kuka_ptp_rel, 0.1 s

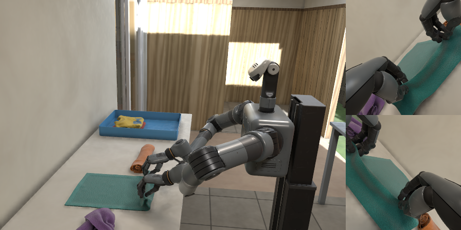R joints 36 54 -69 117 -7 -56 75, 570 -75 856, 38 1 -92, 88 30 37, 0, tips 17 43 121, 25 59 125, 6 57 125, -13 51 121. L joints 79 64 -116 122 -9 -58 115, 549 102 857, 38 2 -92, -90 24 -37, 1, tips 18 -44 121, 25 -61 124, 6 -62 125, -13 -55 121. Torso joints 626. Base. Camera 321 1264 1605, 10 -95 -30, -99 -11 3

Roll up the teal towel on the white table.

R: PTP_REL {A1 -0.48, A2 -0.50, A3 -0.21, A4 -0.62, A5 -1.14, A6 0.22, A7 0.36}
L: PTP_REL {A1 -0.83, A2 -0.27, A3 -0.06, A4 -0.45, A5 -1.11, A6 -0.21, A7 0.47}
L: GRIP(0.0)
